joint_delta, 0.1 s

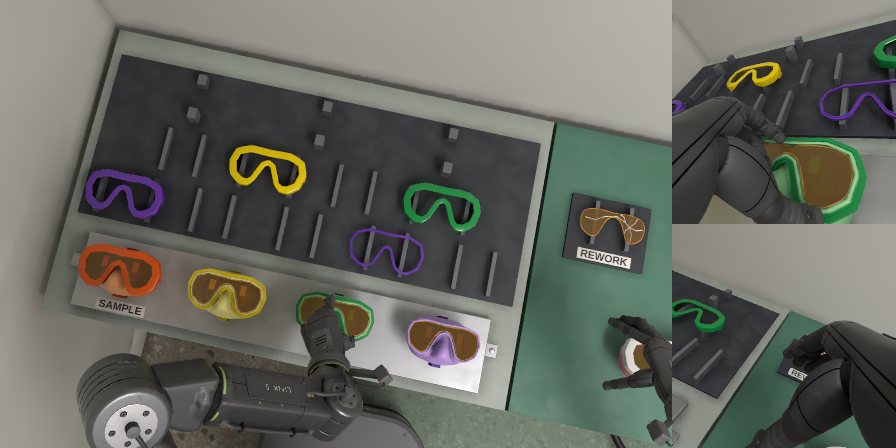R joints 127 83 -109 109 -75 62 -146, 479 -320 191, -1 46 -89, 100 3 0, 81, tips 12 -9 104, 18 87 105, 3 88 106, -10 88 102, -23 85 88. L joints 131 26 -128 135 65 -74 153, 441 90 78, 22 -22 -95, -80 -60 -5, 44, tips 14 -1 104, 14 -78 106, 5 -37 63, -9 -34 56, -18 -33 50. Torso joints 552. Base. Camera 446 115 1146, 14 2 -99, 21 -98 1

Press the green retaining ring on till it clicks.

R501497501497501501501500t500500500i500499500m500500500r500500500l500502499 L508510508491529509473509t496508500i497494499m500500500r500500500l501500501 T499 B500500500
